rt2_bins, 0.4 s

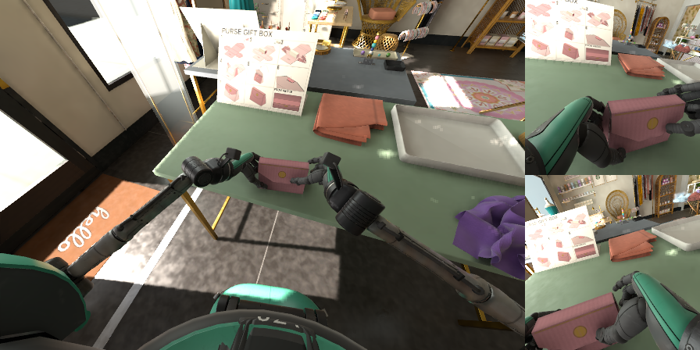R 472 -59 870, 43 64 -64, 84 -55 1, 51, tips 15 2 124, 15 93 126, 6 44 75, -10 40 66, -21 39 60. L 475 51 822, -2 -70 -71, -100 2 0, 38, tips 13 -11 124, 15 -83 125, 7 -45 62, -10 -43 56, -22 -42 51. Base. Camera 142 11 1270, 60 9 -80, 13 -99 -2

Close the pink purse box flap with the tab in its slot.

0 124 128 120 128 128 128 118 128 128 128 128 128 128 128 128 128 128 128 128 128 128 128 128 128 128 128 128 128 194 128 128 128 128 128 128 128 128 128 128 128 128 128 128 128 128 128 128
